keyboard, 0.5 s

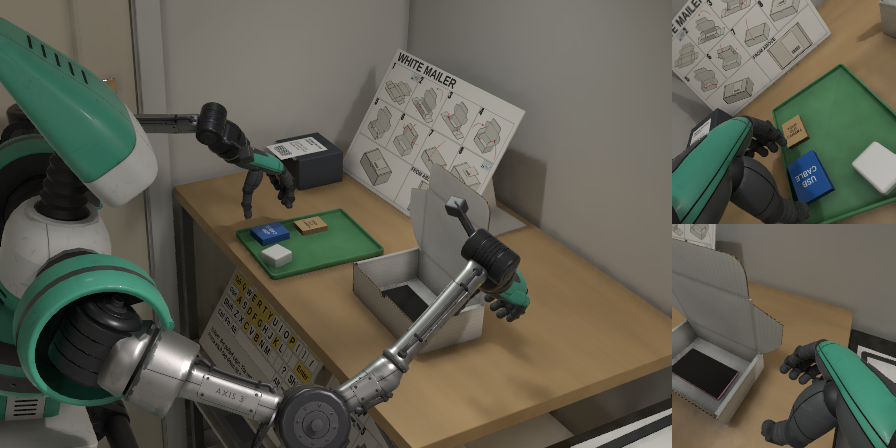R 236 875 1345, -35 86 37, 82 10 56, 60, tips 15 9 124, 21 85 125, 4 85 125, -13 85 122, -28 87 109. L -114 941 1787, 1 100 1, -85 2 -53, 72, tips 15 -3 125, 21 -91 125, 4 -91 125, -12 -91 121, -28 -93 108. Base. Camera 1834, 1 48 88, 100 -2 0

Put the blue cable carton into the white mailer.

L> f41 s5 q1
